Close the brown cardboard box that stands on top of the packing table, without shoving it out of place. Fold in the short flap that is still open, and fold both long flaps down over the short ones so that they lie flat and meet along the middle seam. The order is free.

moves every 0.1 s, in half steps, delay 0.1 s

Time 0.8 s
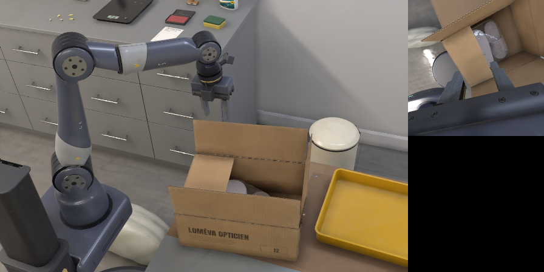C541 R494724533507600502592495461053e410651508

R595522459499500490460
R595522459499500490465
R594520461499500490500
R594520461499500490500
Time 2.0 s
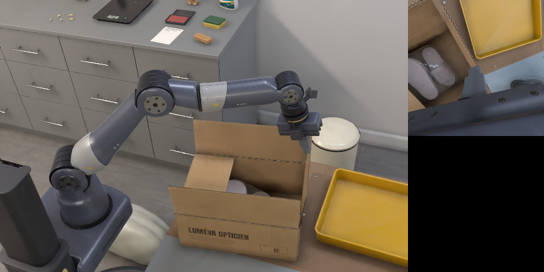C541 R558743507527596501589476461000e456680504

R560552476497500490500
R543552482499500492500
R524536489
hold
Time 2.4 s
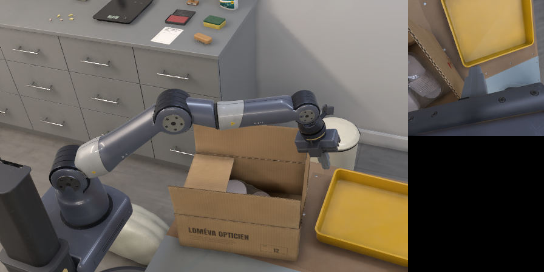C541 R570755502532595500587470461000e466693501

hold
hold
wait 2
R496498501
hold
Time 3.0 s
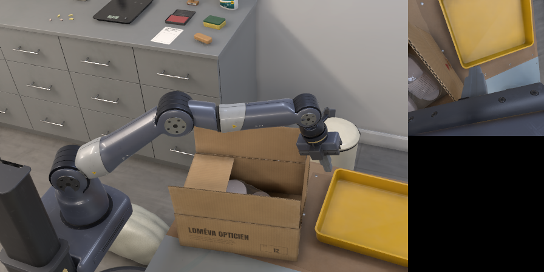C541 R571755502533595500587470461000e467695501

hold
R492500501
R464512509499500504500
R435522517501500510500
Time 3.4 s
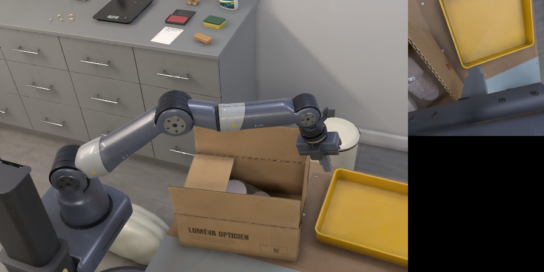C541 R571756502533595500587470461000e467694501

R412518522502500514500
R402512524502500516500
R397518526501500518500
R406532525499500518500
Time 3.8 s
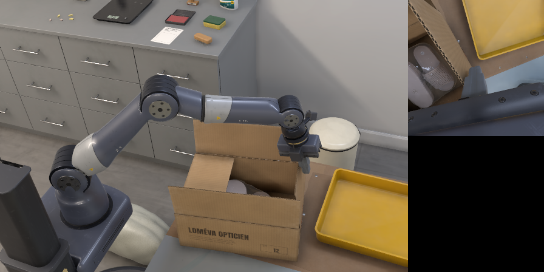C541 R556760505525597501589477461000e458681503

R414552522499500518500
R425564520499500518500
R439572514499500518500
R458572510500500514500
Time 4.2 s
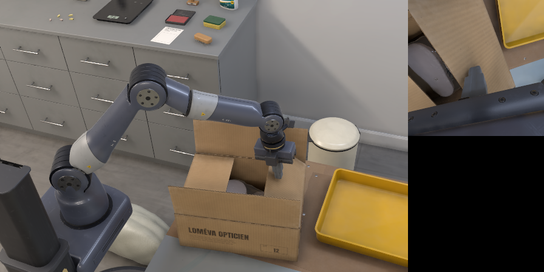C541 R537768510512599500591489461000e452675505

R473562506500500512500
R485546504501500508500
R492530503499500506500
R494520501499500504500
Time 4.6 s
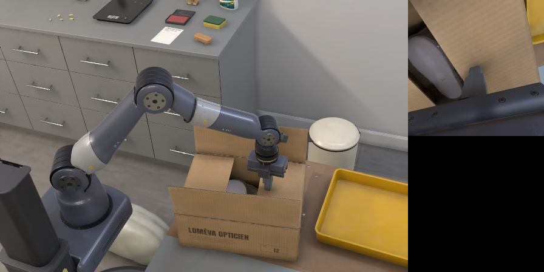C541 R528784512502600500592498461000e456679506

R498508502
R498506500
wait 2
R487474480
R476442458
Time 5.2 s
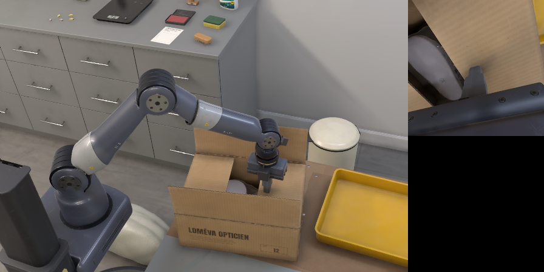C541 R528786512500600500592500461000e457681506

R470414443
R468410443
R468404441
R468406441
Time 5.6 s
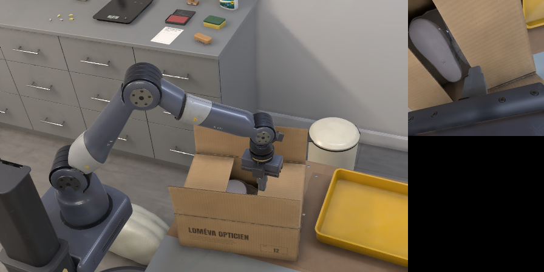C541 R522770502500600500592500461000e448671501

R467410435
R465420432
R465436422
R465458416
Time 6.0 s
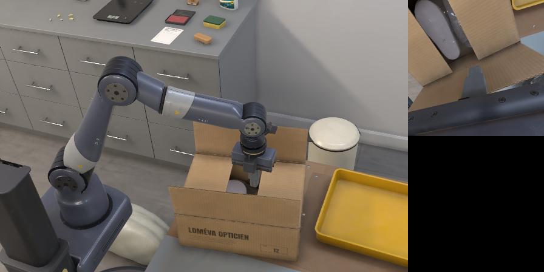C541 R516751487500600500592500461000e437663496

R467494421
R474526438
R486548472
R497554508
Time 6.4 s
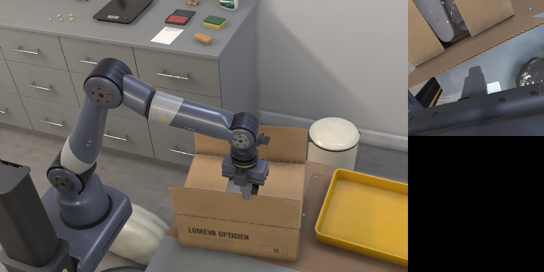C541 R509749471500600500592500461000e432661490

R509540550
R519524581
R524522600
R524530600
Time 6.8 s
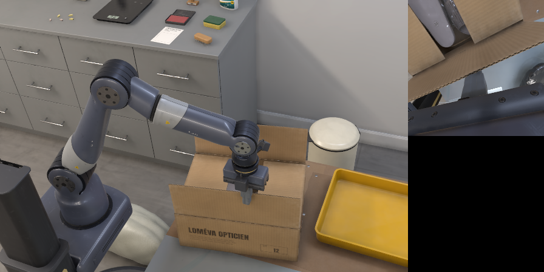C541 R511758480500600500592500461000e436662493

R523548594
R520564584
R515574565
R511576548
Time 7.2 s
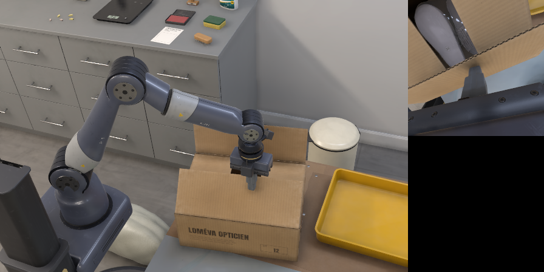C541 R516768500500600499592500461000e442667501

R506566529
R504550515
R501532508
R499520506
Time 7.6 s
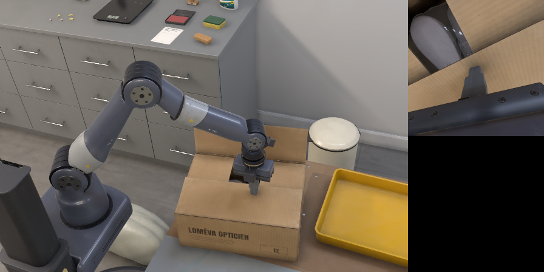C541 R517781507500600500592500461000e450673504

R500510502
hold
hold
R505476523
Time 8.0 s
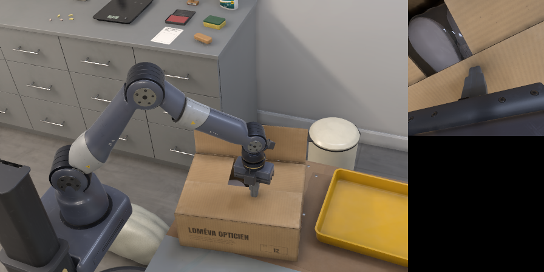C541 R518784508500600500592500461000e451674504

R511448548
R513428562
R515422565
R515418567
